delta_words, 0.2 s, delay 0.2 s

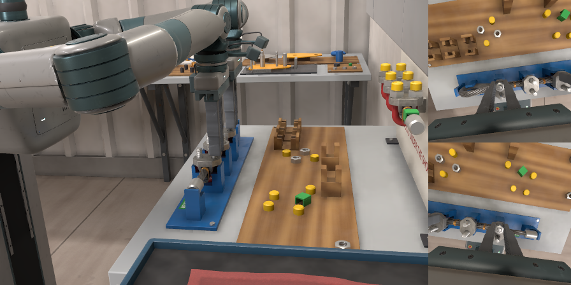R -16 347 977, 0 100 -1, -19 -1 -98, 23. L 23 348 1163, 0 100 0, -20 0 -98, 23. Camera 447, -2 33 95, 100 6 0

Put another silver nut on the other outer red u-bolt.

R left 2 down 2 near 4 cw 46 close 23 L left 3 down 1 near 4 cw 46 close 23
